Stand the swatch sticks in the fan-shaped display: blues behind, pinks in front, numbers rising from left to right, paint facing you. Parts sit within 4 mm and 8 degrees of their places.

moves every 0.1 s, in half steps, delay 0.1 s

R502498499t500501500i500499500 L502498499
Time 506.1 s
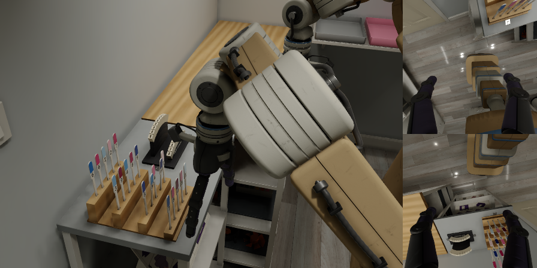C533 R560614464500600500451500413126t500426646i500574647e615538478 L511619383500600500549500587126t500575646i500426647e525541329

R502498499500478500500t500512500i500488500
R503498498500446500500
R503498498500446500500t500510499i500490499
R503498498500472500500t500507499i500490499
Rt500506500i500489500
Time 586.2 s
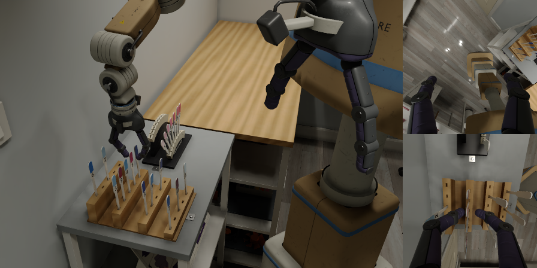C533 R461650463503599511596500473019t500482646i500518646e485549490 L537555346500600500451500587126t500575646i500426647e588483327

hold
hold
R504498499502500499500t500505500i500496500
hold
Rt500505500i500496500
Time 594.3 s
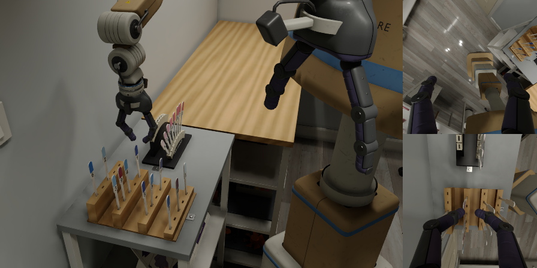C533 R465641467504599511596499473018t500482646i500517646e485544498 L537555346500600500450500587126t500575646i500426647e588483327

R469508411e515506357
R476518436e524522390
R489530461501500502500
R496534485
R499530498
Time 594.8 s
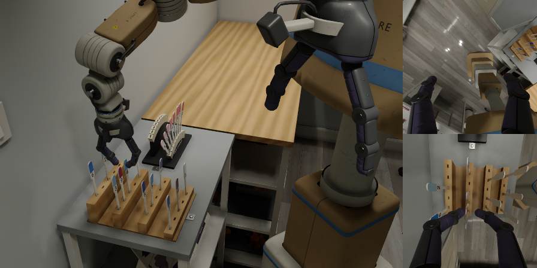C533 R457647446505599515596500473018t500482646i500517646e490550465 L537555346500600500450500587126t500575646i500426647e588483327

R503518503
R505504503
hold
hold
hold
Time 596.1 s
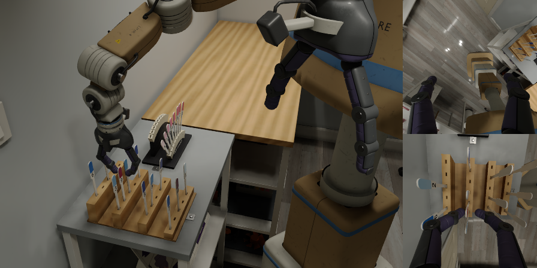C533 R457651446504599515596500473018t500482646i500517646e490552464 L537555346500600500450500587126t500575646i500426647e588483327

hold
Rt500504500i500496500
Rt500504500i500496500
Rt500504500i500496500
Rt500504500i500496500
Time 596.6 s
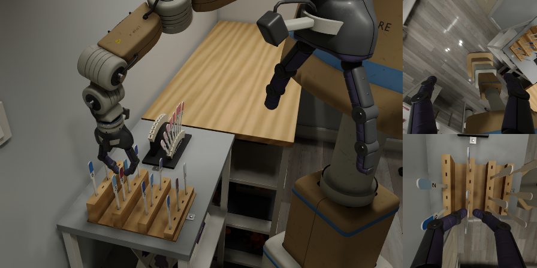C533 R457651446504599515596500473006t500489646i500512646e490552464 L537555346500600500450500587126t500575646i500426647e588483327

Rt500504500i500496500
Rt500504500i500496500
Rt500504500i500496500
Rt500502499i500495498
Rt500508496i500486493
Rt500513492i500478488
R505490505t500514492i500478488
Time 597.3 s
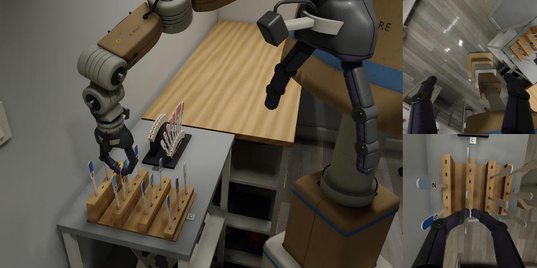C533 R457651446504599515596500473000t500493646i500508646e490552464 L537555346500600500450500587126t500575646i500426647e588483327

R507472504t500514492
R507454504t500514493
R512444505
R522446511e483458538
R541460528498500499500e480460564
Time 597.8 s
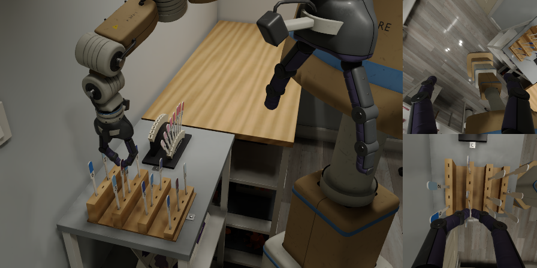C533 R458643447504599515596501473000t500494645i500507646e487546470 L537555346500600500450500587126t500575646i500426647e588483327

R554476552494500500500e483478598
R549490580490500501500e492494622
R540496601488500501500
R534500609488498501500
R531502612486498502500
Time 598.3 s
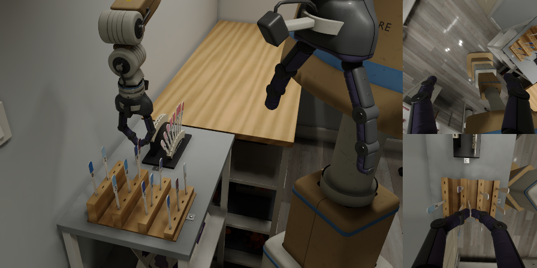C533 R468638462502600509596500473000t500494645i500507646e484540499 L537555346500600500450500587126t500575646i500426647e588483327

R526504611486500502500
R526502611486500502500
R526502611486500502500
R527502613484500502500
R527502613484500502500
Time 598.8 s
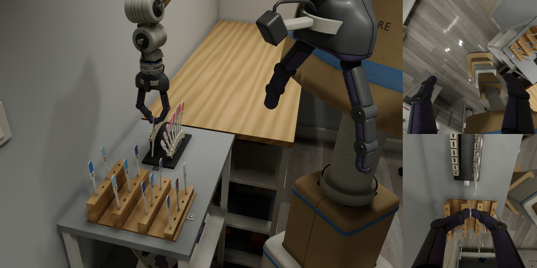C533 R475639492500600496596499474000t500494645i500507646e498538533 L537555346500600500450500587126t500575646i500426647e588483327

R528502610484500502500
R528504610485500504500
R528504610486500504500
R528502609488500503500
R528504609488500503500
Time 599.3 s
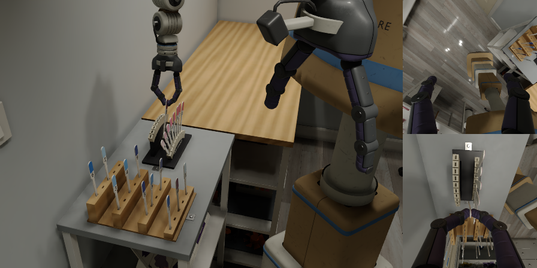C533 R482641525497598480597498474000t500494645i500507646e523533554 L537555346500600500450500587126t500575646i500426647e588483327

R529506606490500503500e533500514
R531508599492500502500
R529514577
R526520555
R516524520
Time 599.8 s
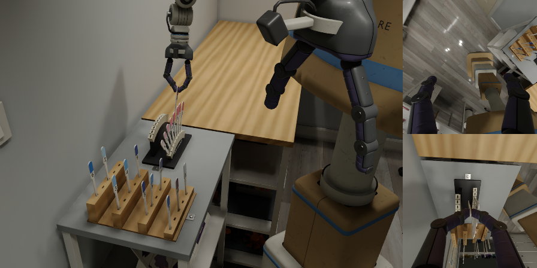C533 R488644549496596473597497474000t500494645i500507646e528533556 L537555346500600500450500587126t500575646i500426647e588483327

R510524499
R507514494
hold
hold
hold
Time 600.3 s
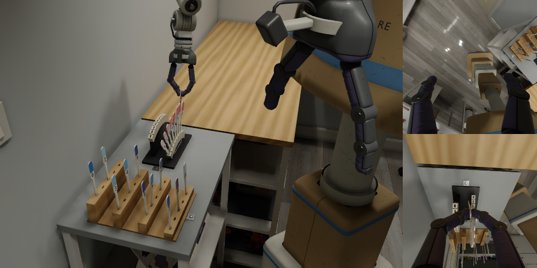C533 R490649551496596473597497474000t500494645i500507646e525534555 L537555346500600500450500587126t500575646i500426647e588483327

hold
hold
R501496496
R498496494
hold
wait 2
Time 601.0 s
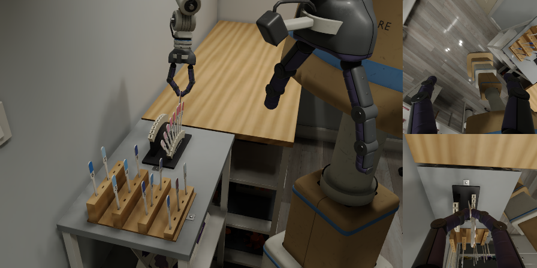C533 R490649551496596474597497474000t500494645i500507646e525534555 L537555346500600500450500587126t500575646i500426647e588483327

R515498496
R525500491e501490502
R525500491498500499500
R518502491
R509502493
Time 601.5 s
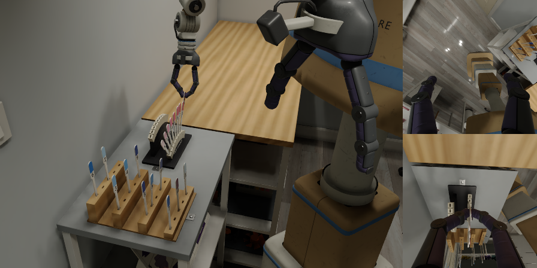C533 R494650549496596473597496474000t500494645i500507646e526533555 L537555346500600500450500587126t500575646i500426647e588483327

R503504495
R501504498
R503504497
R503504495
R500506494
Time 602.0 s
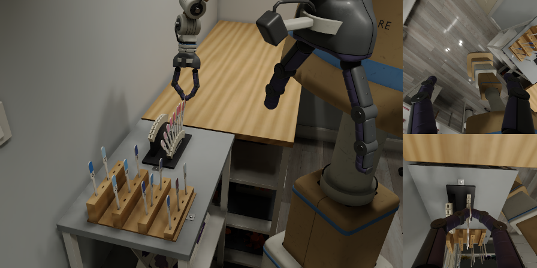C533 R494652548496596473597496474000t500494645i500507646e524534555 L537555346500600500451500587126t500575646i500426647e588483327

R501504496
hold
hold
R503506495
R502514491
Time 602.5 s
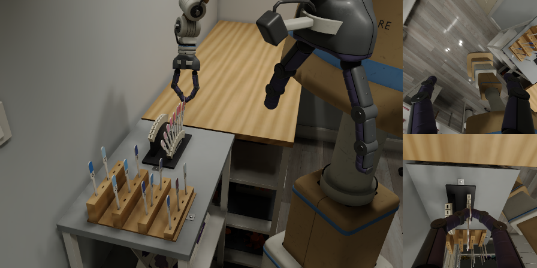C533 R494653548496596473597496474000t500494645i500507646e522535554 L537555346500600500450500587126t500575646i500426647e588483327

R499516490
R500512492t500510495i500483491
Rt500504499i500494498
Rt500499500i500501500
Rt500497500i500503500
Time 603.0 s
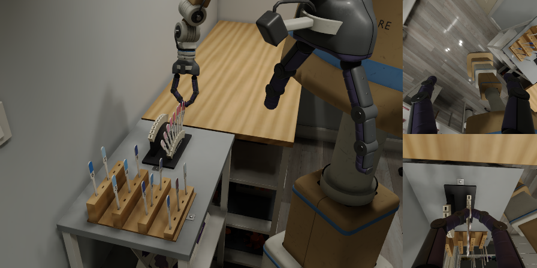C533 R493656546496596473597496474000t500493645i500508646e520537552 L537555346500600500451500587126t500575646i500426647e588483327

Rt500495500i500505500
hold
Rt500497500
R504496499t500497500i500502500
R504494501t500494500i500505500
R506478507t500495501
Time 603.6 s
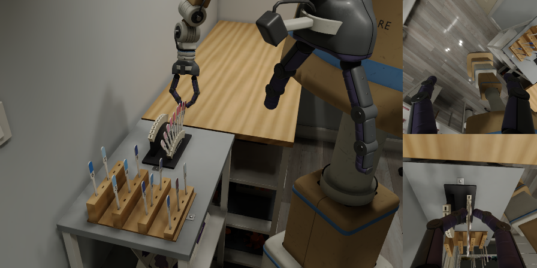C533 R493657546496596473597496474010t500486645i500513646e520537552 L537555346500600500450500587126t500575646i500426647e588483327

R507458509e526474518
R508448492502500499500e534466520
R507446465504500499500e534466518
R503454429508500498500
R504462401512500497500
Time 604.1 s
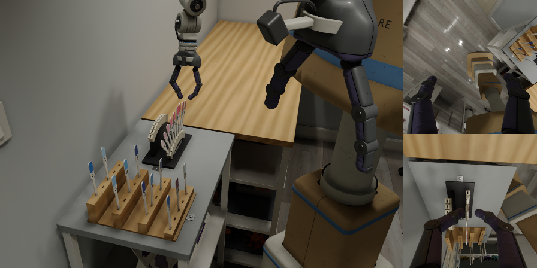C533 R494647544496597474596497474018t500482646i500517646e527530556 L537555346500600500450500587126t500575646i500426647e588483327

R503478391515498496500
R502490385518498497500
R500498386518500497500
R501502384517500495500
R501504384519500495500
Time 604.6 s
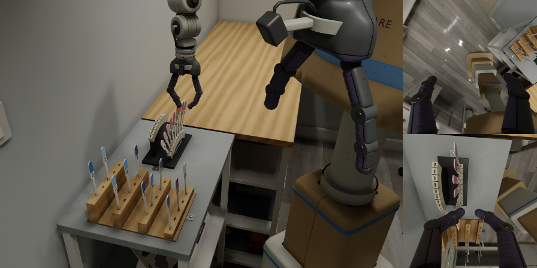C533 R494643513499599490597498474018t500482646i500517646e515535549 L537555346500600500450500587126t500575646i500426647e588482327

R502506385520500497500
R501506382520502497500
R501504384520502497500e404540361
R502504385520500497500
R502506385520500497500e439526336
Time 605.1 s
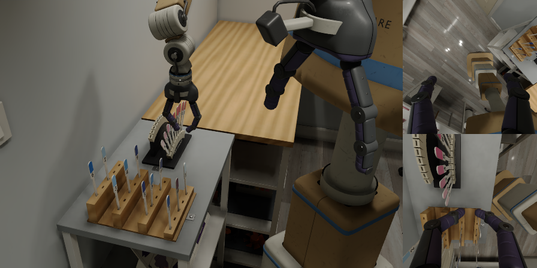C533 R494645483503600508596499474018t500482646i500517646e491547518 L537555346500600500451500587126t500575646i500426647e588483327

R504508385517500495500e456506332
R502508387514500496500e475492335
R499510392510500499500e497500352
R501516398506500500500e513514374
R502528425
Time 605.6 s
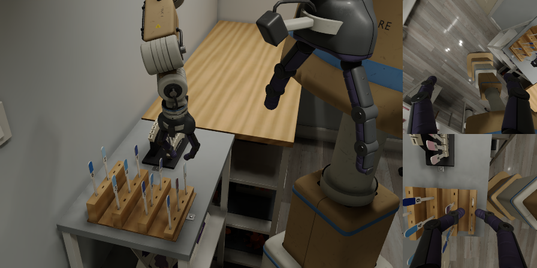C533 R493648456506598520596500473018t500482646i500517646e485548484 L537555346500600500450500587126t500575646i500426647e588482327

R502536456500500500500
R502538483
R501534498
R501518504
R502504501
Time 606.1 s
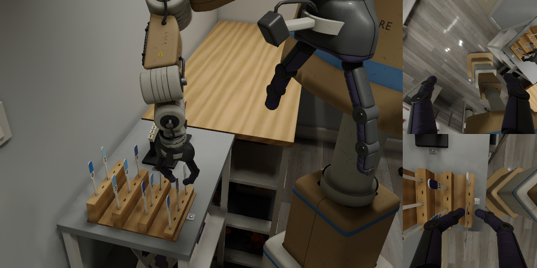C533 R493657445506597522596500473018t500482646i500517646e489555470 L537555346500600500451500587126t500575646i500426647e588482327

hold
hold
hold
hold
R501498504
hold
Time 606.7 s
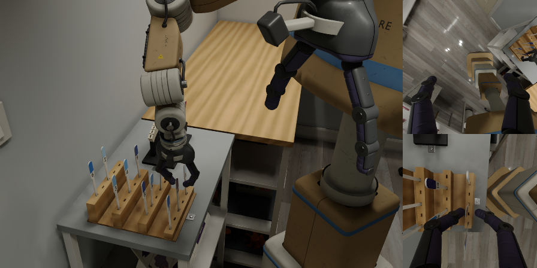C533 R493658445506597522596500473018t500482646i500517646e490555470 L537555346500600500450500587126t500575646i500426647e588482327

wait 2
Rt500506500i500496501
hold
Rt500506500i500496500
Rt500506500i500494500
Rt500506500i500494500
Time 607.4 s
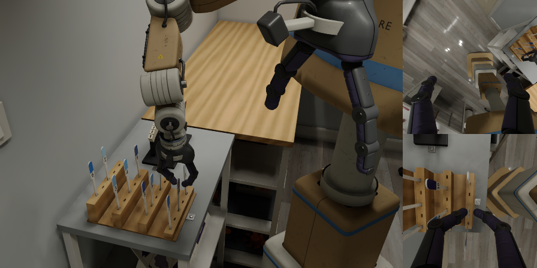C533 R493658445506597522596500473008t500489646i500514647e490555470 L537555346500600500450500587126t500575646i500426647e588482327

Rt500506500i500494500
Ri500494500
Rt500504498i500494497
Rt500509495i500485492
Rt500515491i500478487
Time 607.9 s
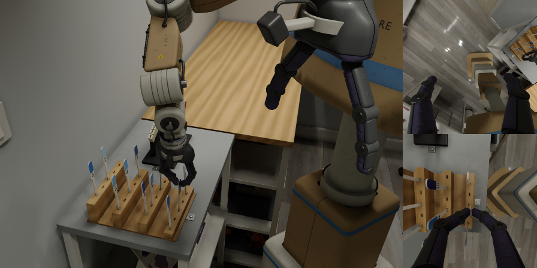C533 R493658445506597522596500473000t500494647i500509648e489555470 L537555346500600500450500587126t500575646i500426647e588482327

R502488501t500516491i500477487
R502470501
R501452504i500477487
R500444508
R495448526e482452526
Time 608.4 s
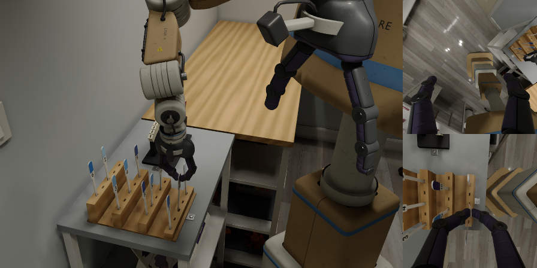C533 R493653445506598521596500473000t500495645i500508646e488552472 L537555346500600500450500587126t500575646i500426647e588482327

R484458556496500501500e479452551
R477470581492500500500
R471480597490500501500
R466488603488500501500
R463492601486500502500
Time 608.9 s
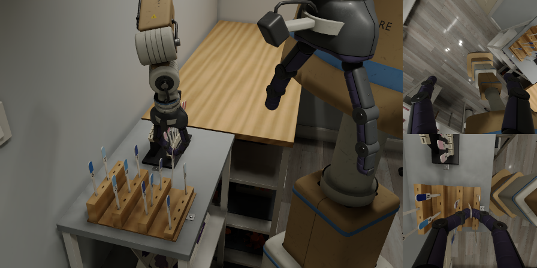C533 R487643464504599515596500473000t500495645i500508646e484541499 L537555346500600500450500587126t500575646i500426647e588483327

R461492600485500504500
R460492602483500505500
R466494603483500505500
R479496603483500505500
R495500609483500505500
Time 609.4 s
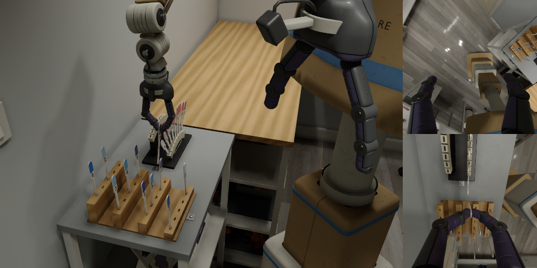C533 R477642488502600501596499473000t500495645i500508646e493538525 L537555346500600500450500587126t500575646i500426647e588483327

R509502609481498505500
R519502607483498505500
R525502607483500505500
R529504606483500505500
R529504604485500504500
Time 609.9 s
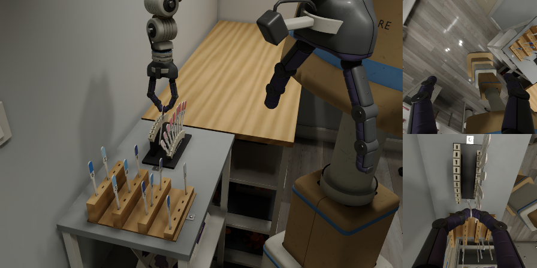C533 R479643517498599484597498474000t500495645i500508646e514536549 L537555346500600500451500587126t500575646i500426647e588483327

R531506606486500504500
R531506604486500504500
R532506601488500503500
R532508601491500505500e494498500
R532514587493500504500
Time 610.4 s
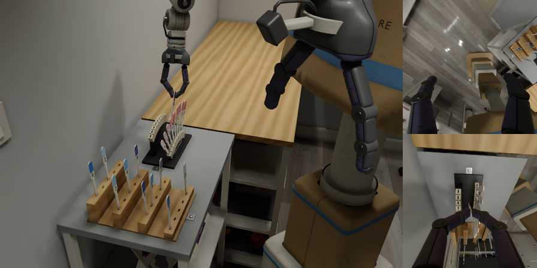C533 R487646547495595471597497475000t500495645i500508646e524533555 L537555346500600500450500587126t500575646i500426647e588483327

R530518564
R522520533500500500500
R514522505
R508518492e485520490
R504506493e497510497
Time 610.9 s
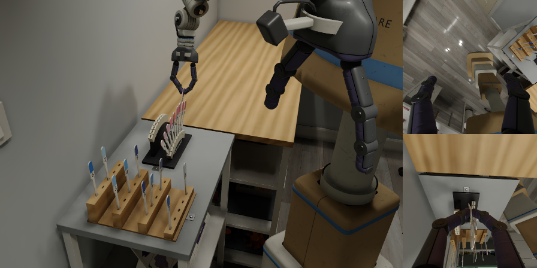C533 R492652559495595468597497475000t500495645i500508646e519537552 L537555346500600500451500587126t500575646i500426647e588482327

Re500504500
hold
hold
R512498492
R522500488
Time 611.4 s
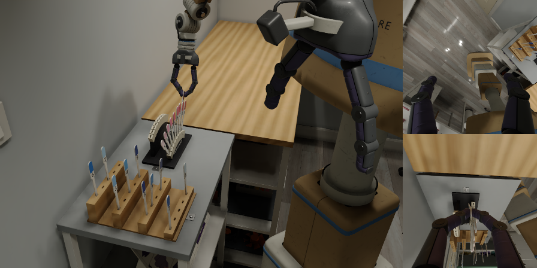C533 R492653558494595468597497475000t500495645i500508646e519538552 L537555346500600500451500587126t500575646i500426647e588483327

R520500488
R514498490
R508500492
R504502493498498499500
R501504496
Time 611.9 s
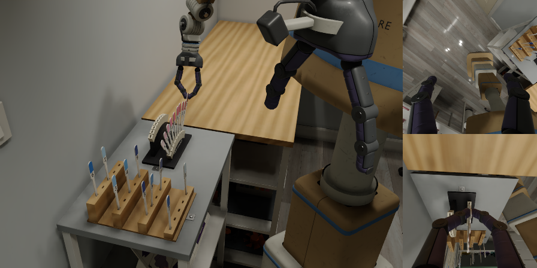C533 R496654556494595469597497475000t500495645i500508646e520537552 L537555346500600500450500587126t500575646i500426647e588483327

R502504493500500500500
R502504493
R502504493
R501502496
hold
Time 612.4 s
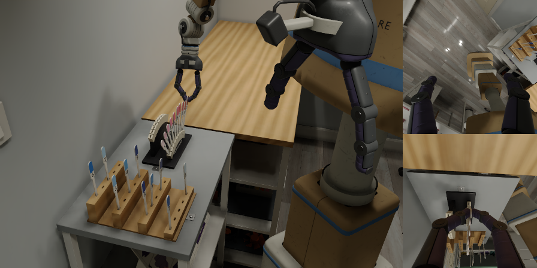C533 R495656555495595468597497475000t500495645i500508646e518540551 L537555346500600500450500587126t500575646i500426647e588483327

hold
hold
hold
R503494497
hold
R503494497
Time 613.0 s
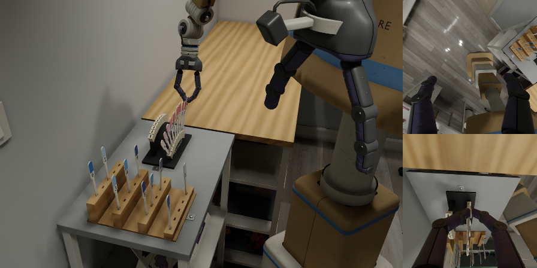C533 R495656554495595468597497475000t500495645i500508646e518540551 L537555346500600500450500587126t500575646i500426647e588483327

hold
hold
R500504494
R499514488
R498516486
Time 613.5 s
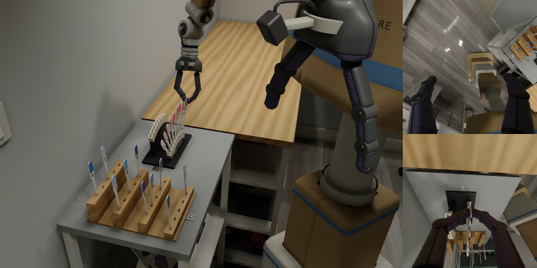C533 R495658553495595468597497475000t500495645i500508646e516541549 L537555346500600500450500587126t500575646i500426647e588483327

R501510487t500511494i500482491
R502504493t500504498i500494497
Rt500499500i500501500
Rt500497500i500503500
Rt500495500i500504500
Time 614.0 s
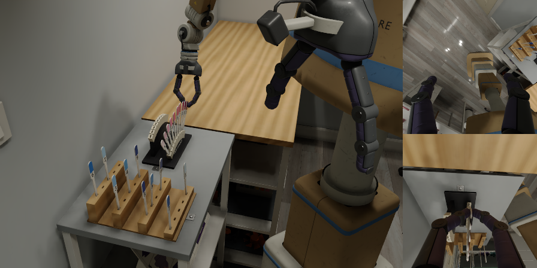C533 R495660552495595468597497475000t500494646i500510646e515543548 L537555346500600500451500587126t500575646i500426647e588483327

Rt500492500i500506500
Ri500504500
Ri500502500
R504492501t500496500i500503500
R505478509
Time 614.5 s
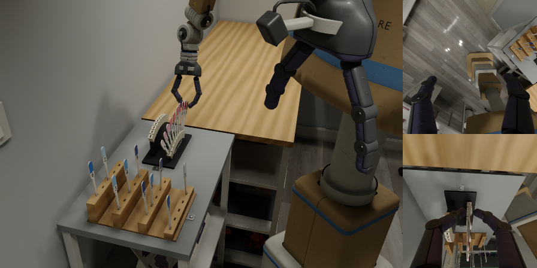C533 R495660552495595468597497475014t500484646i500515646e515543548 L537555346500600500450500587126t500575646i500426647e588483327

R506462515
R511450503e542450532
R515446477e548444530 Le497498503
R516446444502500499500
R515454419504500499500
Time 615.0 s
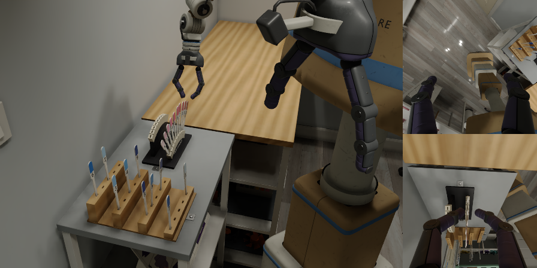C533 R497649549494595469597497475018t500482646i500517646e526531556 L537555346500600500451500587126t500575646i500426647e588483327

R510468400504500499500
R508484394506500498500
R506494395
R504498393504500499500
R503502391506500498500
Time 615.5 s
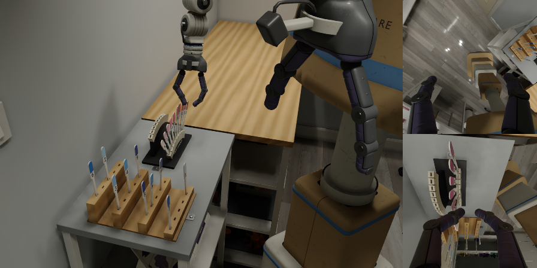C533 R498645521495596473597498475018t500482646i500517646e526529556 L537555346500600500450500587126t500575646i500426647e588483327

R504502393506500500500
R503502391504502501500
R504502395504502501500
R502502396506500498500
R502502394504500499500
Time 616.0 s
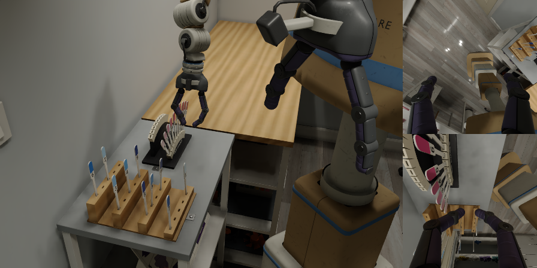C533 R499646496495597478596499474018t500482646i500517646e516536550 L537555346500600500450500587126t500575646i500426647e588482327

R501504392504500501500
R501506398504500501500e432544417
R500510402
R499514413502500499500
R504524439
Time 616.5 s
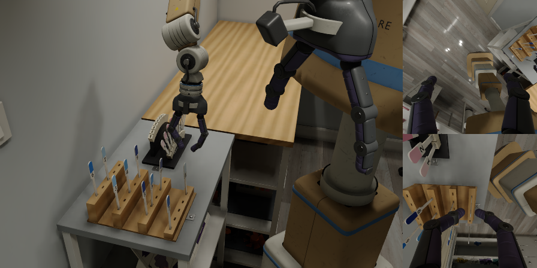C533 R498649469495598481596500474018t500482646i500517646e499549531 L537555346500600500450500587126t500575646i500426647e588482327

R503532466
R503534487
R503530497
R504518501
hold
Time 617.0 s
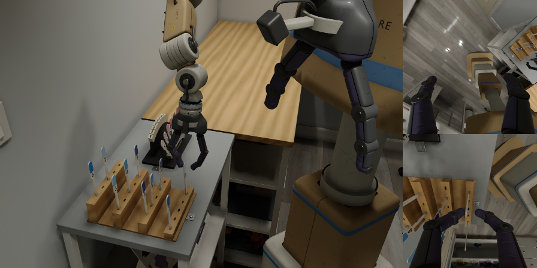C533 R498658462495598481596500474018t500482646i500517646e495557520 L537555346500600500450500587126t500575646i500426647e588482327

hold
R502496499
hold
R500498500
R498498501t500504500i500495500
hold
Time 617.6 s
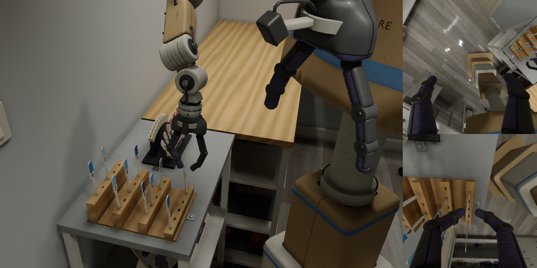C533 R498658462495598481596500474018t500482646i500517646e495557520 L537555346500600500450500587126t500575646i500426647e588482327

Rt500504500i500495500
Rt500504500i500495500
Rt500504500i500495500
Rt500504500i500495500
Rt500504500i500495500
